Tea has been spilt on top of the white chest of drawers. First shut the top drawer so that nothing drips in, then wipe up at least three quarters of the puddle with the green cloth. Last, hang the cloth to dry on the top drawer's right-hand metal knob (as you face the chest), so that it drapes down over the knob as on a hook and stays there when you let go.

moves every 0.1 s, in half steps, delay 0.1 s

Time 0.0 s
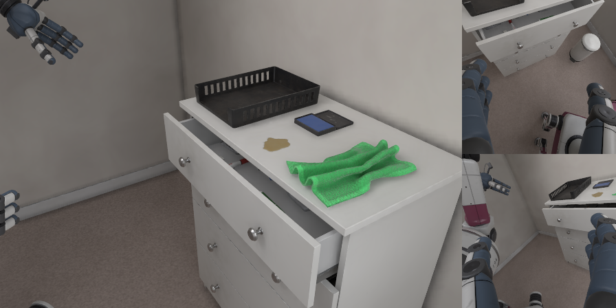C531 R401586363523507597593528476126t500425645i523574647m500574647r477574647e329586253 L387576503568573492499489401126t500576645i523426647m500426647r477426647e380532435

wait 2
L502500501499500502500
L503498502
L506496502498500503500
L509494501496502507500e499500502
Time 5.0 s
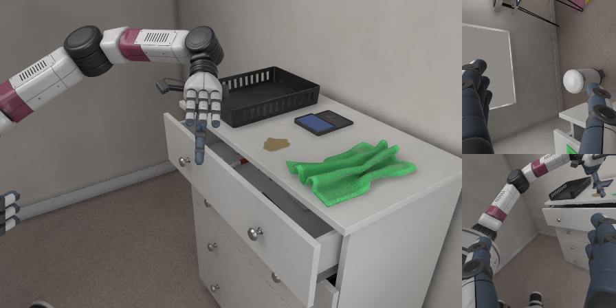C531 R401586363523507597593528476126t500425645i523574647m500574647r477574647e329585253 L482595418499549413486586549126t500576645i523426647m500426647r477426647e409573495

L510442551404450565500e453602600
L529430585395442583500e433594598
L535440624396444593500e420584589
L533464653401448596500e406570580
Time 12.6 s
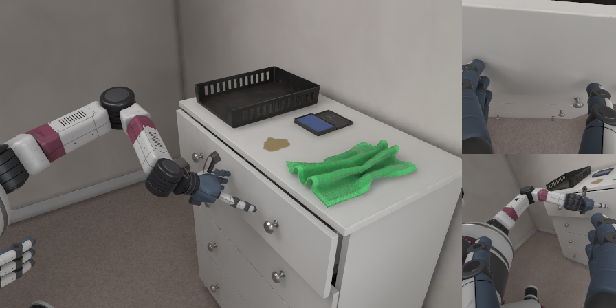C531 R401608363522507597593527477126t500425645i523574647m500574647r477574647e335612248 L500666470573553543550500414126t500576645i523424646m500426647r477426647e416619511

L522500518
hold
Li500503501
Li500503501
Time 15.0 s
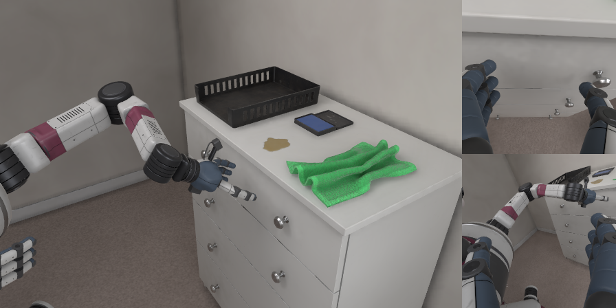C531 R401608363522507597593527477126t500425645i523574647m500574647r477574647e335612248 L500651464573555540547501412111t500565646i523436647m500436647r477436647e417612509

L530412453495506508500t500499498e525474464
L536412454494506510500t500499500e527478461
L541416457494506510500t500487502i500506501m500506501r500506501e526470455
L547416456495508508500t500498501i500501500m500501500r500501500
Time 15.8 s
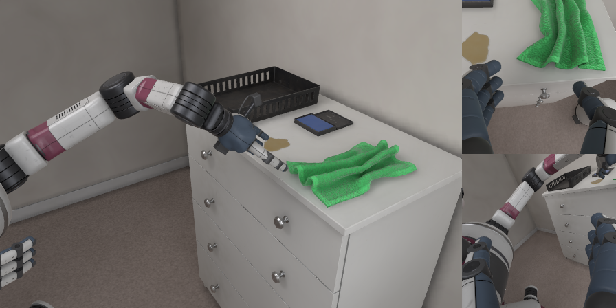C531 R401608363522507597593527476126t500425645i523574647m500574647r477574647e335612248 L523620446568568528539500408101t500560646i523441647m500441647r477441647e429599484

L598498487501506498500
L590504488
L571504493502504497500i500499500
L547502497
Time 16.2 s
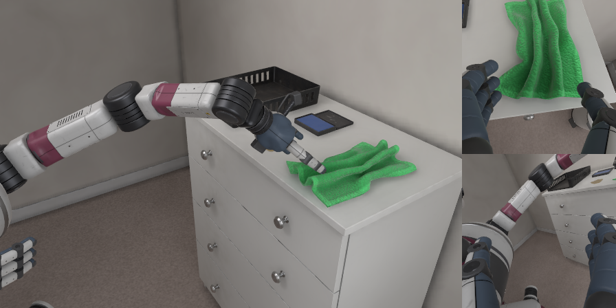C531 R401608363522507597593527476126t500425645i523574647m500574647r477574647e335612248 L540620443568568527536500407105t500562645i523440647m500440647r477440647e435600470

L524502499
L509502501
hold
hold
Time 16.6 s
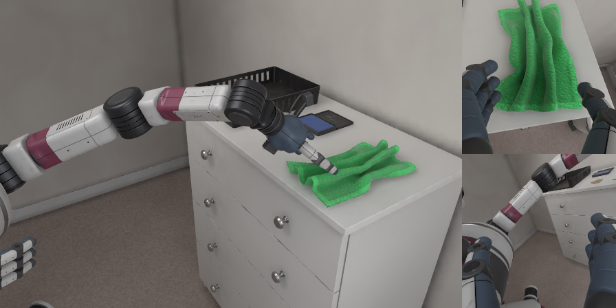C531 R401608363522507597593527476126t500425645i523574647m500574647r477574647e335612248 L545620443569567526535500406105t500562645i523439647m500440647r477440647e437601463

L513512506500498500500
L526524512499498502500
L534532514499498502500
L531532515497498501500
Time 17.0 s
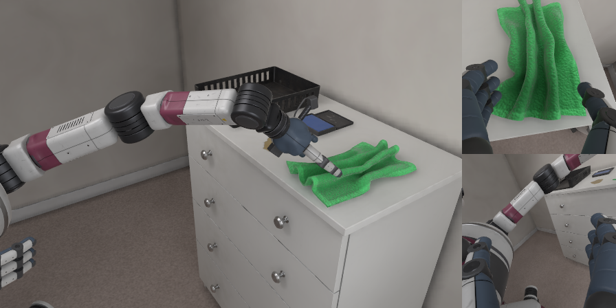C531 R401608363522507597593528476126t500425645i523574647m500574647r477574647e335612248 L550624445568568527536500407105t500562645i523439647m500440647r477440647e439604459

L520530510498498499500
L510524506
L504516505
hold
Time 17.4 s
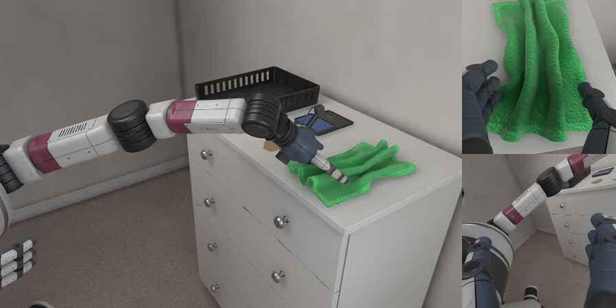C531 R401608363522507597593527476126t500425645i523574647m500574647r477574647e335612248 L552629446568568527537499407105t500562645i523439647m500440647r477440647e440607457

hold
hold
L500502500
L500506500
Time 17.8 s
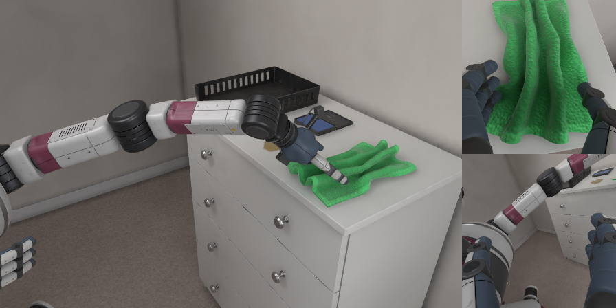C531 R401608363522507597593527477126t500425645i523574647m500574647r477574647e335612248 L552629446568568527537499407105t500562645i523439647m500440647r477440647e440607457

L500510500
L501512498
L499512497
L498512499
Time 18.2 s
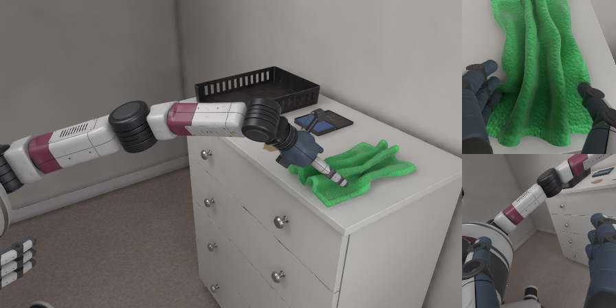C531 R401608363522507597593527477126t500425645i523574647m500574647r477574647e335612248 L552631446568568527537499407105t500562645i523439647m500440647r477439647e440608459

L499514502
L502500501
hold
hold
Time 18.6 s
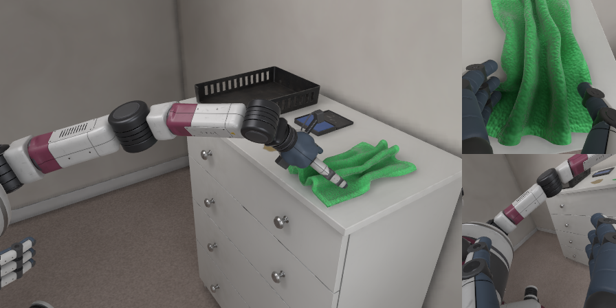C531 R401608363522507597593528477126t500425645i523574647m500574647r477574647e335612248 L552631446568568527537500407105t500562645i523439647m500440647r477439646e440608458

hold
hold
hold
Lt500490501i500510501m500510501r500510501
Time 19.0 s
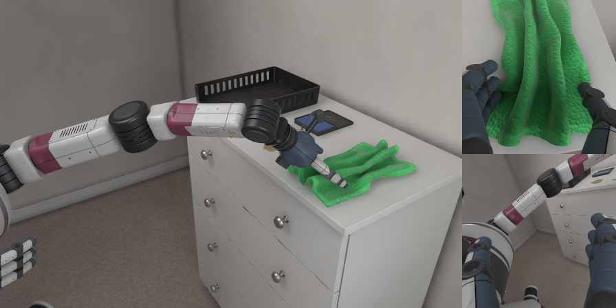C531 R401608363522507597593527477126t500425645i523574647m500574647r477574647e335612248 L552631446568568527537500407105t500562645i523439647m500440647r477439646e440608458

Lt500477503i500515502m500515502r500515502
Lt500477503i500515502m500515502r500515502
Lt500477501i500515501m500515501r500515501
Lt500477499i500515500m500515500r500515500
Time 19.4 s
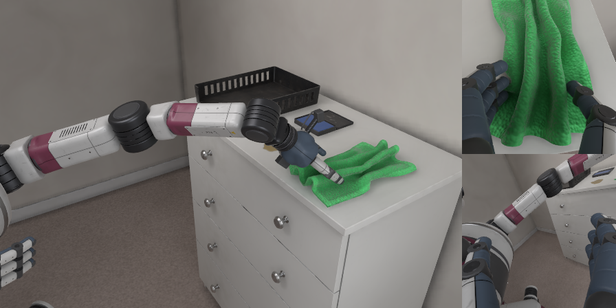C531 R401608363522507597593527477126t500425645i523574647m500574647r477574647e335612248 L552631446568568527537500407073t500544648i523453649m500453649r477450648e440608458

Lt500477497i500515499m500515499r500515499
Lt500477495i500515498m500515498r500515499
Lt500479495i500515497m500515497r500515498
Lt500481495i500514497m500514497r500514498
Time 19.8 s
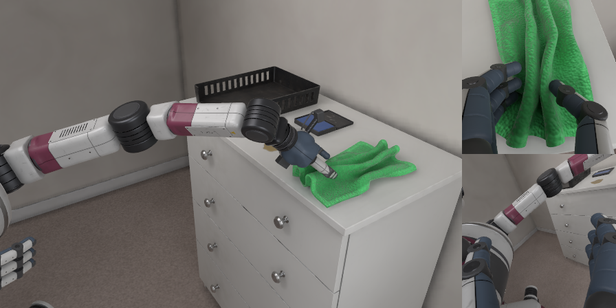C531 R401608363522507597593527477126t500425645i523574647m500574647r477574647e335612248 L552631446568568527537500407031t500520645i523471647m500471647r477466647e440608458

Lt500484496i500512497m500513497r500513498
Li500511498m500511498r500511499
Li500510498m500511498r500511499
Lt500505502i500498502m500498501r500500501
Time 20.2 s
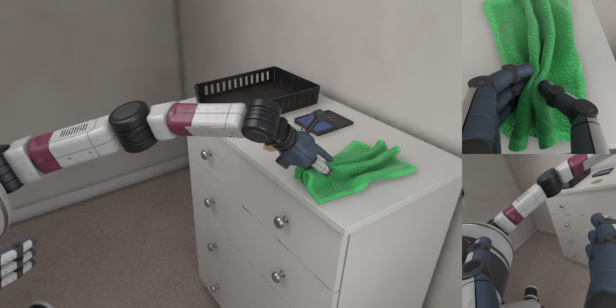C531 R401608363522507597593527477126t500425645i523574647m500574647r477574647e335612248 L552631446568568527537499407010t500508643i523486644m500480646r477480646e440608458

Li500500503r500503501
L500500500i500501502r500503501
hold
Li500506500r500505500
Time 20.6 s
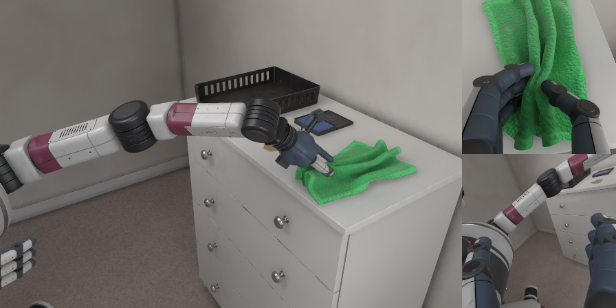C531 R401608363522507597593527477126t500425645i523574647m500574647r477574647e335612248 L552631446568568527537499407017t500512645i523486647m500478647r477481647e440608459

Li500505500r500506500
Li500505500r500506500
Li500506500r500506500
Li500506500r500507499
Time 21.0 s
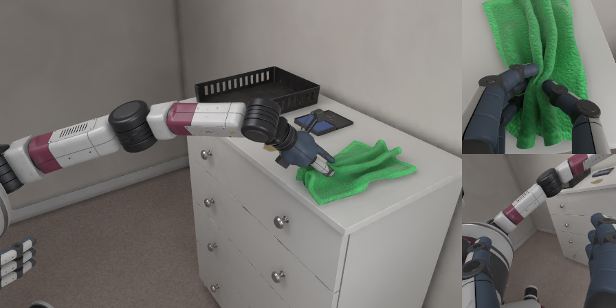C531 R401608363522507597593527477126t500425645i523574647m500574647r477574647e335612248 L552631446568568527537499407018t500513645i523491647m500478647r477485647e440608459

Li500506500r500508499
Li500507499r500508499
Lr500507499
Lr500508499
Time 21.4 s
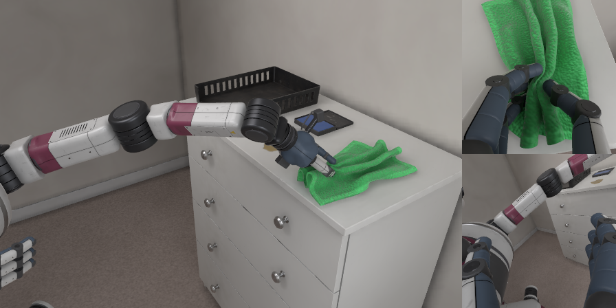C531 R401608363522507597593527477126t500425645i523574647m500574647r477574647e335612248 L552631446568568527537499407019t500515646i523496647m500478647r477490648e440608459

Lr500508499
Lr500508499
Lt500491497i500505498m500505499r500506497
Lt500481491i500510495m500510497r500511494
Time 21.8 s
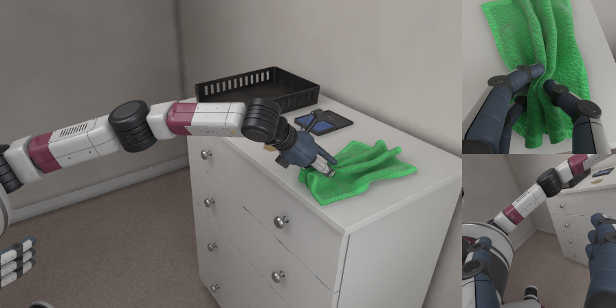C531 R401608363522507597593527477126t500425645i523574647m500574647r477574647e335612248 L552631446568568527537499407019t500515646i523499647m500478647r477493648e440608459

Lt500473486i500514493m500514496r500515492
Lm500512496
Lr500515493
L502500501
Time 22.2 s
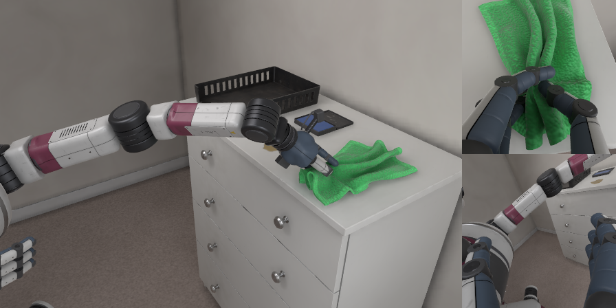C531 R401608363522507597593527477126t500425645i523574647m500574647r477574647e335612248 L552631446568568527537500407007t500507643i523511640m500482645r477494647e440608458

hold
L500498500
L496480500
L490454501
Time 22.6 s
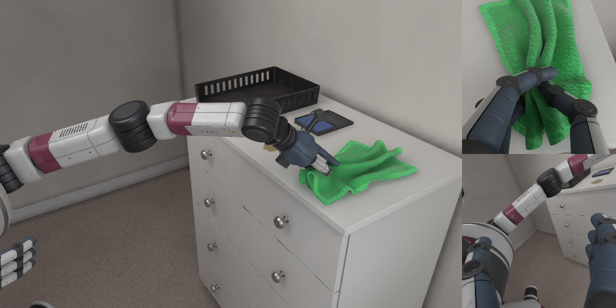C531 R401608363522507597593527477126t500425645i523574647m500574647r477574647e335612248 L552631446568568527537500407007t500507643i523512640m500482645r477494647e440608458

L485432505500500500500
L479424510499500502500
L474444533498500506500
L469474563495498511500
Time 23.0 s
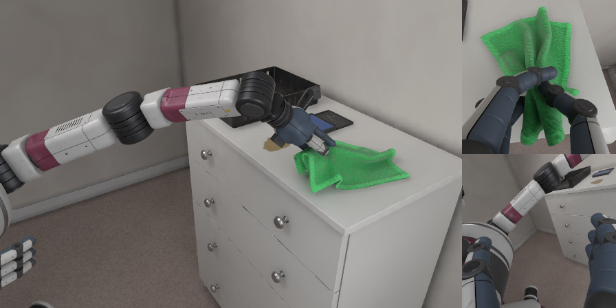C531 R401608363522507597593527477126t500425645i523574647m500574647r477574647e335612248 L548617448568569527537500407007t500507643i523512640m500482645r477494647e438601457

L468506584493498515500
L469528589492500516500
L471540586495500516500
L475542581495500516500
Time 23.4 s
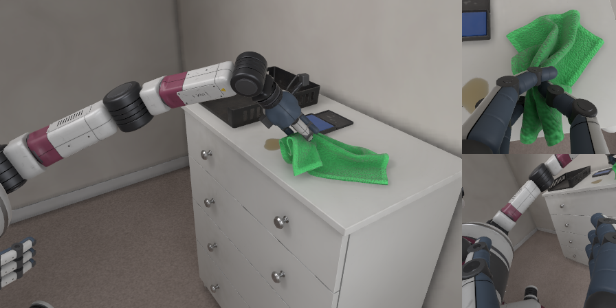C531 R401608363522507597593527477126t500425645i523574647m500574647r477574647e335612248 L541620468559578524538500407007t500507643i523512640m500482646r477494647e434601474

L481532564495500511500
L487522544497500508500
L492512523498500506500
L497504508
